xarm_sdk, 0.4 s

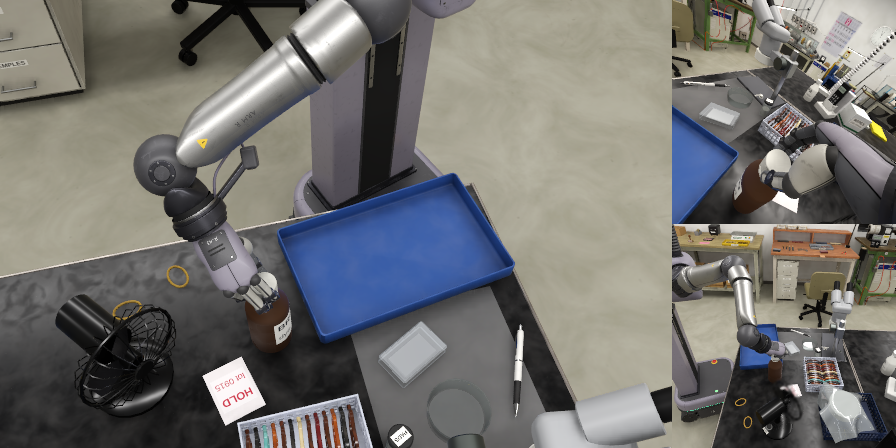R 386 -528 150, 6 34 -94, 98 -21 -1, 25, tips 15 19 104, 20 56 105, 7 57 105, -8 36 47. Camera 782 -684 880, -48 32 -82, 55 84 1
arm.set_servo_cartesian([386.1, -528.0, 150.3, -179.2, -20.2, 77.5])
arm.set_gripper_position(263)
arm.move_thumb(14.9, 19.0, 104.5)
arm.move_index(20.0, 55.7, 104.8)
arm.move_middle(6.5, 57.3, 104.6)
arm.move_ring(-8.4, 36.0, 47.3)

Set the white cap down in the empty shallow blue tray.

arm.set_servo_cartesian([385.1, -527.4, 151.6, -178.8, -20.2, 100.1])
arm.set_gripper_position(103)
arm.move_thumb(14.1, 53.9, 89.5)
arm.move_index(18.0, 38.8, 98.3)
arm.move_middle(5.4, 42.9, 99.3)
arm.move_ring(-8.4, 35.2, 47.9)
